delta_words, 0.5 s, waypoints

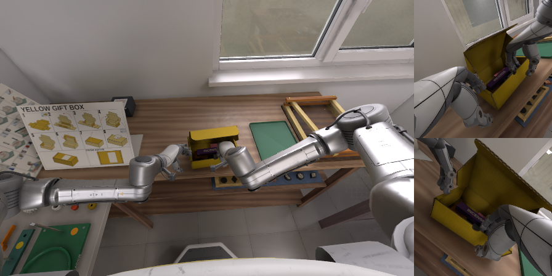R 68 646 393, 0 100 9, -18 -8 98, 25, tips 15 27 134, 25 68 136, 7 69 136, -11 67 132. L -95 627 371, 31 94 14, -26 23 -94, 59, tips 12 -13 134, 25 -89 136, 6 -88 135, -11 -89 132. Base. Camera 702, 0 78 63, 100 0 0

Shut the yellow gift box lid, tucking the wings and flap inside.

R up 1 away 1 tipnear 1 close 19t502509500i500490500m500489500r500491499 L left 20 up 11 near 4 tipnear 1 tipleft 1 close 1t500500500i500501500m500499500r500500500 B500500500
